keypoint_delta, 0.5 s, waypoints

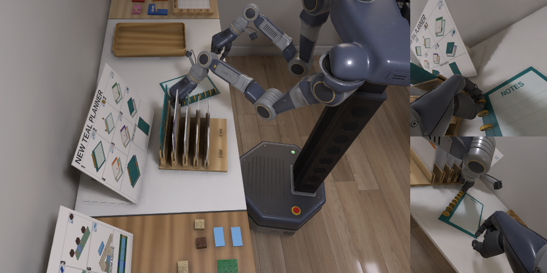R 105 979 1106, -8 100 -3, -93 -8 -36, 0, tips 15 36 124, 16 59 125, 7 43 74, -10 40 66, -22 40 59. L -71 1053 905, -7 100 -2, 86 7 50, 0, tips 14 -40 124, 24 -53 125, 6 -54 124, -11 -43 56, -22 -42 51. Base. Camera 1075, 4 82 57, 100 -4 0

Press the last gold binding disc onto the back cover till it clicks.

R499501500497499497505500500t500500500i500500500m500500499r500501499l500500499 L498492501504500498504500498t502484494i498508497m499507497r501500500l500500500 B500500500
